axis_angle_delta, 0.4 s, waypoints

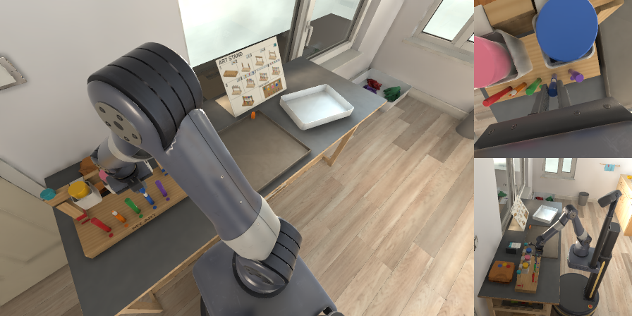R 460 222 167, 17 2 -98, 13 -99 1, 18. Base. Camera 4 116 784, 51 -31 -80, -52 -86 0

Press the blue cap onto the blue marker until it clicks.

position: 0.1 0.1 -0.9; rotation: 0.93 0.36 -0.02 0.3; gripper: 0.9
base: 0.0 0.0 0.0
